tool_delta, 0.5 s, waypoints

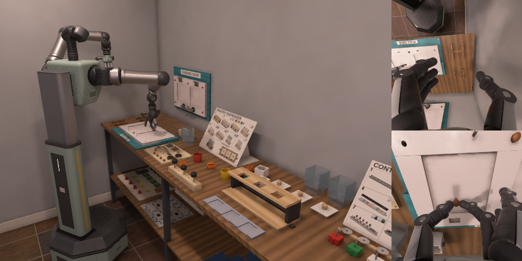R -324 711 2170, -1 100 0, -58 -1 82, 9, tips 0 -15 145, 23 85 141, 0 12 146, -23 85 141. L -724 346 2518, 0 100 -1, -42 1 91, 76, tips 0 48 145, 23 -46 147, 0 -46 146, -23 -46 147. Base. Camera 1619, 0 32 95, 100 0 0

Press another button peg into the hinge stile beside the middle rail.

R439604501500500502491t500505498i500500500m500494497r500499500 L500500500500500499501t500500500i500500500m500500500r500500500 B500500500
